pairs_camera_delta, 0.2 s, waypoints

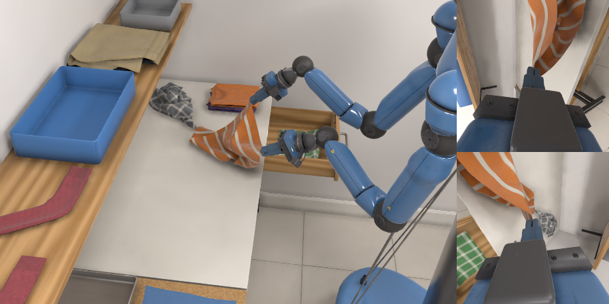R 95 -193 2039, -75 48 46, -66 -63 -41, 2. L 125 -3 1872, -84 19 50, 43 79 43, 2. Base. Camera 2083, 2 -79 -62

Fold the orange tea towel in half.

R: position x=+11 y=-13 z=-26 rotation rx=+0.0 ry=-1.9 rz=+1.7 grip=-2 | L: position x=-2 y=-19 z=-35 rotation rx=+0.3 ry=-0.1 rz=+0.3 grip=-2 | base forward=+0 left=-1 turn_left=+0.0
